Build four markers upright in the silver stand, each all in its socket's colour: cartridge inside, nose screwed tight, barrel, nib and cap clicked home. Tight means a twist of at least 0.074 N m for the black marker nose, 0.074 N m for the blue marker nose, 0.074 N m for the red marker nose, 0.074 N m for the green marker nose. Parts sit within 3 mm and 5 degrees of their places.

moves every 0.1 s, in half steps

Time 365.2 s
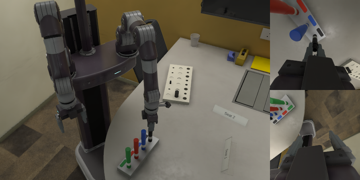C541 R431719444500600500416500446094e418606484 L518763478500600501486499599018e510641502

L499488503500490500500
L501476502500480500500
L505452504500464500500
L515442512500452500489
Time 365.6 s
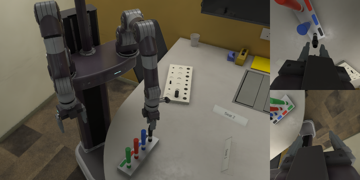C541 R431719445500600500416500446094e418606484 L519757478500600500467500594037e510637504

L541452528500448500500
L571470544500446500500
L587490557500446500500
L590506565502446499500
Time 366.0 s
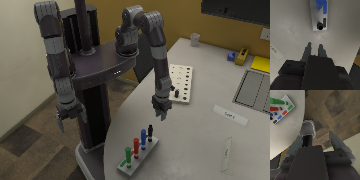C541 R431719444500600500416500446094e418606484 L533752488500600500433500574026e517631512

L587516572502446499500
L582518575502446499500
L577520578502446499500
L573520583502446499500
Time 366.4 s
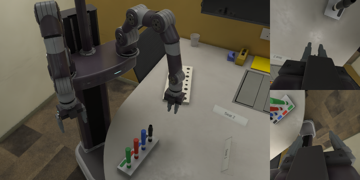C541 R431719445500600500416500446094e418606484 L550756503499600501410499543026e531634520

L569522588501446497500
L563522590501446497500
L555522596502446499500
L548522600502446499500
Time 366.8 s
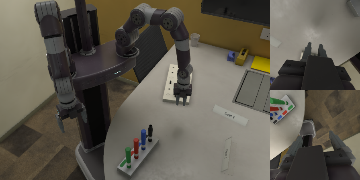C541 R431719445500600500416500446094e418606484 L563760522499600500400499504026e542637531

L540522603502446499500
L532522604502446499500
L524522607501446497500
L516522610501448497500
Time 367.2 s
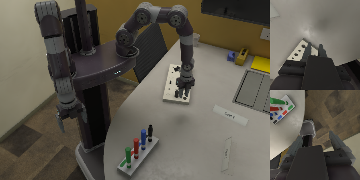C541 R431719445500600500416500446094e418606484 L570765543500600500406499466026e550641546

L507522611502448499500
L500522611502446499500
L490520610502446499500
L483520610500446500500
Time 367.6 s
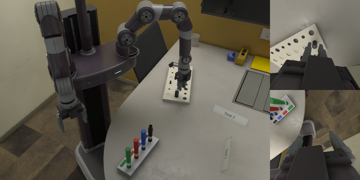C541 R432719445500600500416500446094e418607484 L569770566500600500426499433026e554644563

L477520609500446500500
L472520608502446499500
L467520604503446501500
L463520599503446501500
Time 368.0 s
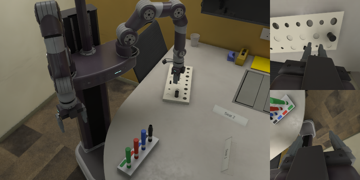C541 R431719445500600500416500446094e418607484 L564774588499600500458499409026e553648582

L466522586500446500500
L471524568502448499500
L481522544502458499500
L488518522502468499500
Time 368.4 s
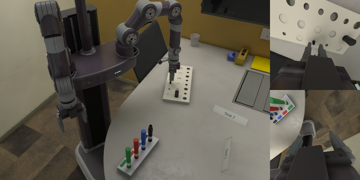C541 R431719445500600500416500446094e418607484 L559779600500600500491500400026e550652595

L494510509500482500500
hold
hold
hold
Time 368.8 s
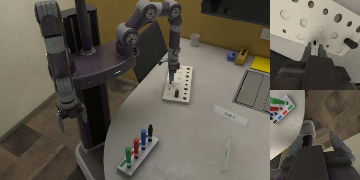C541 R431719445500600500416500446094e418606484 L559780601500600500496500400026e549654596

hold
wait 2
L498498497
hold
hold
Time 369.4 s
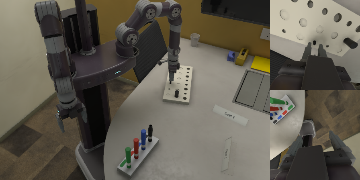C541 R431719445500600500416500446094e418606484 L559780600500600500496500400026e549654596

hold
L497506499
L494514499
L496522501502500499500
Re500498500 L496528501e497528499
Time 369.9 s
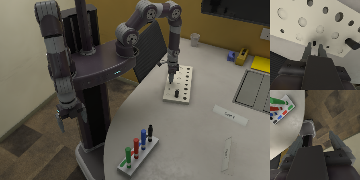C541 R431719445500600500416500446094e418606484 L558783600500600500496500400026e550656596

L497524499e499526498
Re500498500 L497516499e496518498
L499508498
hold
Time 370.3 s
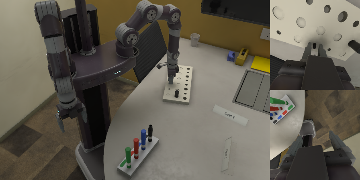C541 R431719445500600500416500446094e419606484 L558787600500600500496500400026e549661596

L497498499
hold
L498498501500500500474
hold
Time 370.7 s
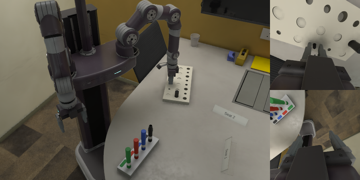C541 R431719445500600500416500446094e419606484 L558787600500600500496500400014e549661596

hold
L499498498
hold
hold
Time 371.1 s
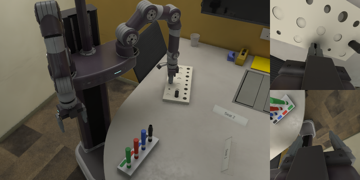C541 R431719445500600500416500446094e419606484 L558787600500600500496500400008e549661596

L499488498
L499476498
L502464489
L509456477e494460473
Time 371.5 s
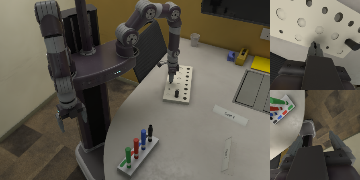C541 R431719445500600500416500446094e419606484 L559782599500600500496500400008e549657595

L520454451500502500500e497462449
L529458425500508500500e505462432
L534466407500512500500e511472420
L533474398498516501500
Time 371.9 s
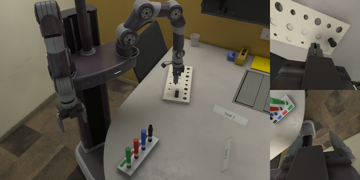C541 R431719445500600500416500446094e419606484 L565774583500600501490501401008e549649581

L528476394498516501500
L524476392498516501500
L518476391497516499500
L511476391497518499500
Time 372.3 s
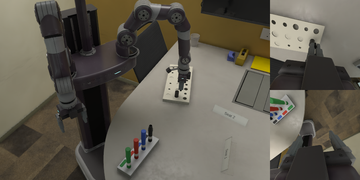C541 R432719445499600500416500446094e419606484 L570769561500600501478501402008e551645564

L504476391497518499500
L500476392498516501500
L491476393498516501500
L483474393497516499500
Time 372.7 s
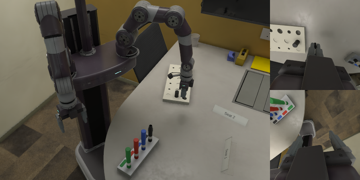C541 R431719445499600500416500446094e419606484 L569764539500600501466501406008e547642547

L475474394497516499500
L466474395498516501500
L456474399498518501500
L450474404498518501500
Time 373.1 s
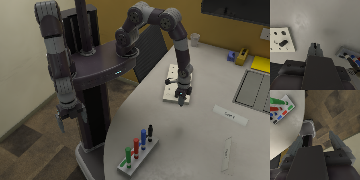C541 R431719445499600500416500446094e419606484 L562759517501600501455501411008e540638533

L443474408498516501500
L438474412498516501500
L431476416498516501500
L425476418498518501500
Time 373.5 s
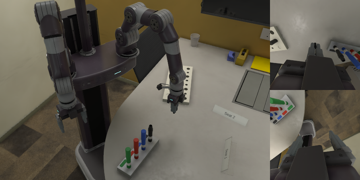C541 R431719445500600500416500446094e418606484 L548754499501600501445501416008e529635522

L421478423498518501500
L418478428499516503500
L414480433499514503500
L414482437498512501500
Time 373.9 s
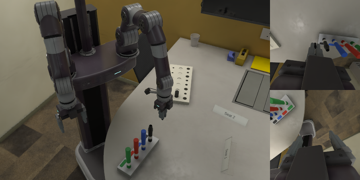C541 R431719445500600500416500446094e418606484 L531750484501600501436502423008e517632515

L424490448497508502500
L437498460
L457506476
L477510487
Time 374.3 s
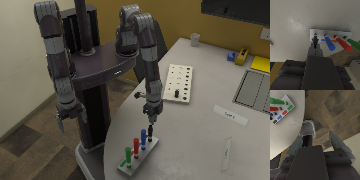C541 R431719444500600500416500446094e418606484 L520750477500600500434500425008e508632510

L491508497
hold
hold
hold
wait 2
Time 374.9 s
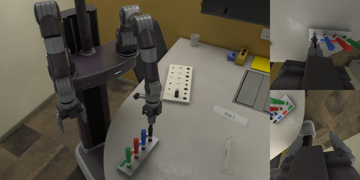C541 R431719444500600500416500446094e418606484 L519751476500600500434500425008e508633509

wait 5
L499500506
L498502508
L497504509
L497506509
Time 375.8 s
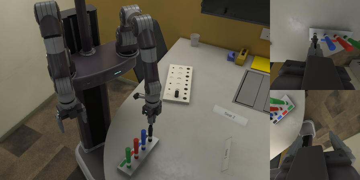C541 R431719445500600500416500446094e418606484 L519751477500600500434500425008e508633509

L496508508
L497510507
L498510504
L499510503
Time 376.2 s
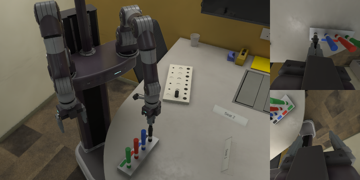C541 R431719445500600500416500446094e418606484 L518754478500600500434500425008e508635509

L499510503
L499510503
L499510503
L499510503
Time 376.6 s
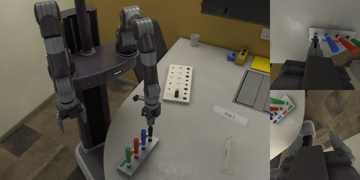C541 R431719445500600500416500446094e418606484 L518756478500600500434500425008e508637508

L499510503
L499508503
L499498503
hold
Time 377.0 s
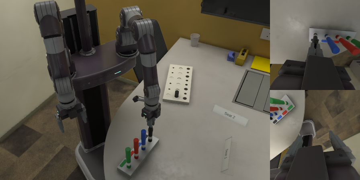C541 R431719445500600500416500446094e418606484 L518757478500600500434500425008e508637507

hold
hold
hold
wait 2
L499504503
